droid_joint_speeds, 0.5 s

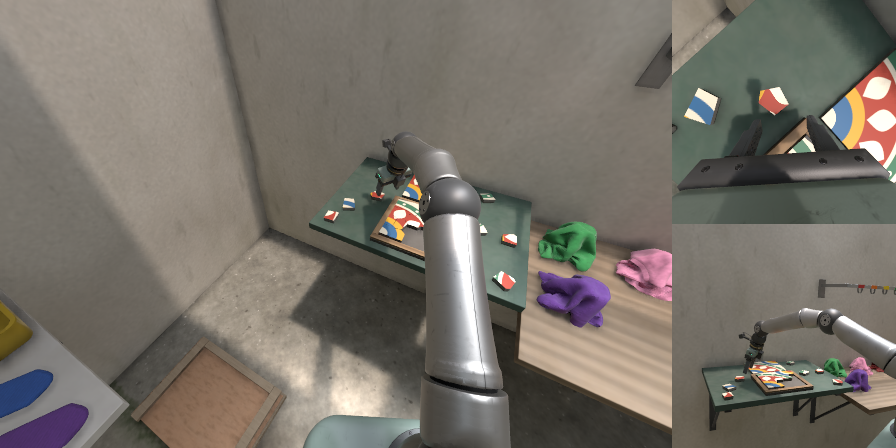R joints 5 62 13 47 -9 53 -25, 818 9 66, 33 7 -94, 45 -89 9, 64. Torso joints 470. Camera 14 154 665, 72 4 -70, 5 -100 0

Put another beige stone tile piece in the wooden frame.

[-0.11, 0.17, -0.08, -0.23, 0.09, -0.09, 0.50, 0.42, 0.000]
